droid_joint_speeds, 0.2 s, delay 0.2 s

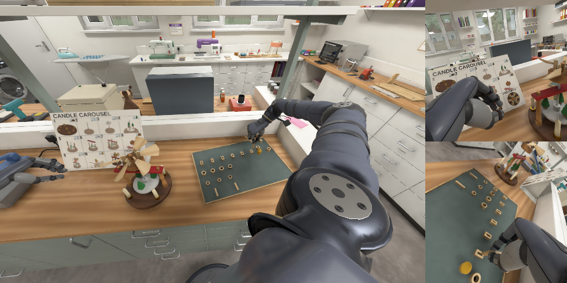R joints 84 83 -111 58 142 -73 -107, 397 -610 92, -1 -3 -100, 42 91 -3, 0, tips 15 36 124, 17 50 125, 7 44 64, -10 41 57, -21 41 52. L joints 65 33 -53 52 122 -61 -42, 685 152 212, -9 -62 -78, -69 60 -40, 5, tips 15 -37 125, 21 -57 126, 4 -57 126, -12 -57 122, -28 -60 109. Torso joints 780. Base. Head -41 43. Camera 113 -55 636, 55 -48 -68, -66 -75 0

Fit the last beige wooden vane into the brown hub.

[0.22, 0.16, 0.16, 0.56, -0.38, 0.05, 0.46, 1.00, 0.000, 0.000, 0.000, 0.000, 0.000, 0.000, 0.000, 0.000, 0.000, 0.002, 0.008, -0.004, -0.003, 0.009, -0.008, 0.00, 0.00, 0.00, 0.00, 0.00, 0.00, 0.00, 0.95, 0.000, 0.000, 0.000, 0.000, 0.000, 0.000, 0.000, 0.000, 0.000, 0.000, 0.000, 0.000, 0.000, 0.000, 0.000, 0.000, 0.000, 0.000, 0.00, 0.00, 0.00]
